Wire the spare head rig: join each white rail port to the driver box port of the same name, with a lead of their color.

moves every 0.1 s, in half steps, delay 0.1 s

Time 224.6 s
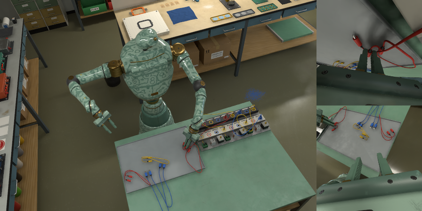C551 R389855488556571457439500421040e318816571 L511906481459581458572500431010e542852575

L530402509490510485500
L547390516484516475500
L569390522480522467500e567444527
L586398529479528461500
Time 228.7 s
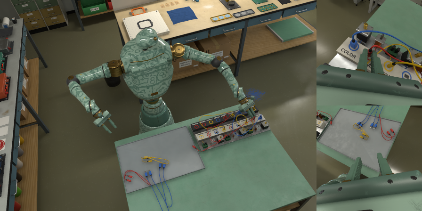C551 R389855488556571457439500421040e318816571 L639897528548559435420500440010e580840624

L480498479
L483498482
L496498497
L511498512
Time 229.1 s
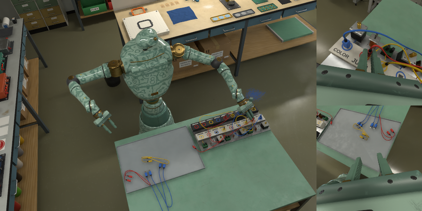C551 R389855488556571457439500421040e318816571 L636897525548560436420500440010e580841622

L512498514
hold
L500500500
L500502500
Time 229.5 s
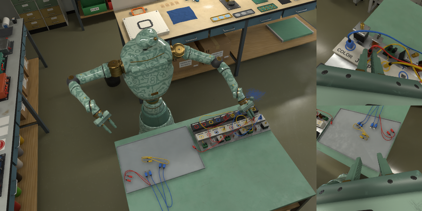C551 R389855488556571457439500421040e318816571 L638897526548559435420500440010e580840623

L500506500
L501508502
L498508501
hold
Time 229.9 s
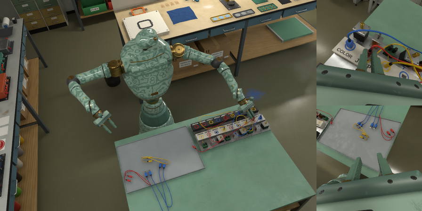C551 R389855488556571457439500421040e318816571 L638897526548559435420500440010e580841622

hold
L498508501
L499512503
L499518503504500503500
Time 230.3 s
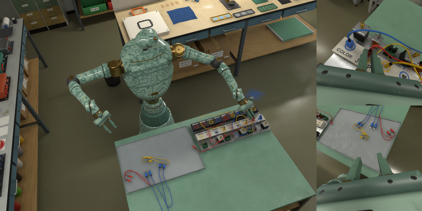C551 R389855488556571457439500421040e318816571 L638897526549559435420500440010e580841623

L498522501505500504500
L498526501506500503500
L498528501
L498526501506502503500
